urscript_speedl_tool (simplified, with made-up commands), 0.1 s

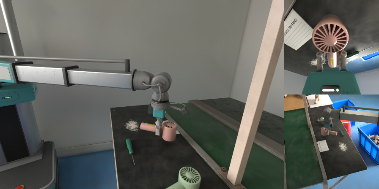R 71 306 489, 0 100 -1, -32 -1 -95, 28. Camera 1112, 0 31 95, 100 -1 0

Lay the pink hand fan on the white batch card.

speedl(in_tool([-0.012, -0.084, -0.001, 0.00, -0.02, 0.73]), a=5)
rq_move(172)
